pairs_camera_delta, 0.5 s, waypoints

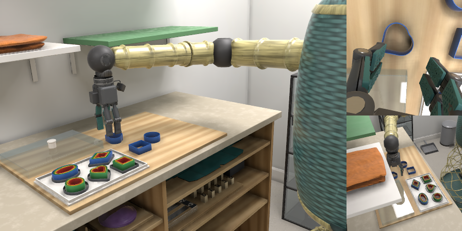R -218 40 1172, 5 95 31, 55 23 -80, 67. Camera 469, -4 -95 -31

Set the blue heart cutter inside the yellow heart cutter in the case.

position x=+11 y=+2 z=+30 rotation rx=+0.1 ry=+0.3 rz=+0.0 grip=+1
